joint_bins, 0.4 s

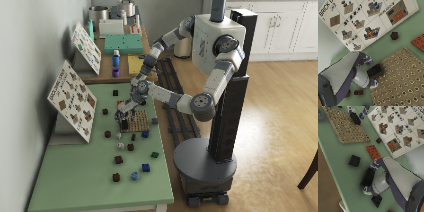R joints 30 51 -60 124 25 -64 44, 446 -147 19, 0 0 -100, 92 39 0, 58, tips 16 8 125, 24 81 125, 6 81 125, -10 43 56, -22 42 50. L joints 55 40 -74 102 31 -66 59, 584 132 48, 2 -1 -100, -99 13 -2, 55, tips 15 -11 124, 24 -81 126, 6 -81 126, -10 -41 62, -22 -39 56. Torso joints 650. Base. Camera 807 1355 918, -27 -80 -53, -95 30 3

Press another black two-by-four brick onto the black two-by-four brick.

128 128 128 128 128 128 128 114 128 128 128 128 128 128 128 128 128 128 128 128 128 128 128 121 136 126 140 125 127 130 143 128 128 128 128 128 128 128 128 128 128 129 129 128 128 130 128 128 128 128
